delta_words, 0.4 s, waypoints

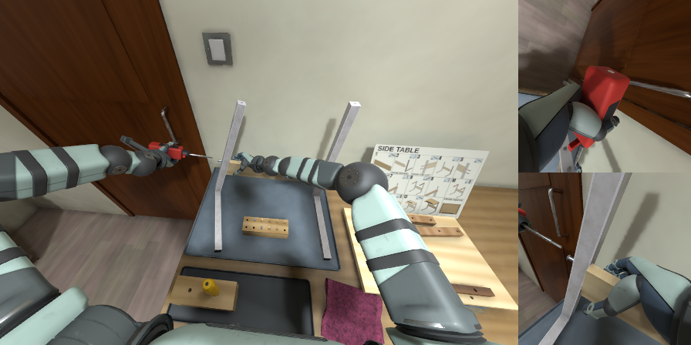R -102 525 503, -74 68 -2, -12 -11 99, 61, tips 12 3 104, 18 76 105, 4 76 105, -11 76 102. L -324 425 515, 25 2 97, 36 -93 -7, 11, tips 17 -25 101, 18 -51 104, 3 -46 101, -10 -54 101. Base. Head 6 48. Camera 701, 0 74 67, 100 0 0

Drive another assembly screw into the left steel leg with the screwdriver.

R right 1 up 7 away 1 tipaway 2 ccw 3 tipleft 2 close 1t500500500i500500500m500500500r500500500 L up 1 tipaway 0 close 11t505462480i498534483m500503499r500506498 B500500500
